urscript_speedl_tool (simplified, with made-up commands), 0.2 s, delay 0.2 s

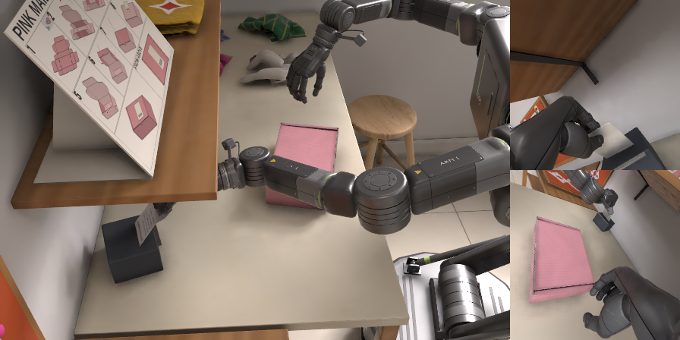R 130 807 1225, 0 100 0, -77 0 -64, 30, tips 15 25 124, 21 69 125, 4 69 125, -13 70 122, -27 72 109. L -225 796 809, -72 64 -25, 61 77 21, 0, tips 15 -39 124, 21 -50 125, 4 -52 125, -12 -47 121, -27 -49 109. Base. Camera 1750, -2 66 75, 100 2 0

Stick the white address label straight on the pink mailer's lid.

right: speedl(in_tool([0.000, 0.000, 0.000, 0.00, 0.00, 0.00]), a=5)
right: rq_move(177)
right: set_thumb([0.000, 0.000, 0.000])
right: set_index([0.000, 0.000, 0.000])
right: set_middle([0.000, 0.000, 0.000])
right: set_ring([0.000, 0.000, 0.000])
right: set_little([0.000, 0.000, 0.000])
left: speedl(in_tool([0.000, 0.000, 0.000, 0.00, 0.00, 0.00]), a=5)
left: rq_move(255)
left: set_thumb([0.000, 0.000, 0.000])
left: set_index([0.000, 0.000, 0.000])
left: set_middle([0.000, 0.000, 0.000])
left: set_ring([0.000, 0.000, 0.000])
left: set_little([0.000, 0.000, 0.000])
set_base([0.000, 0.000, 0.00])
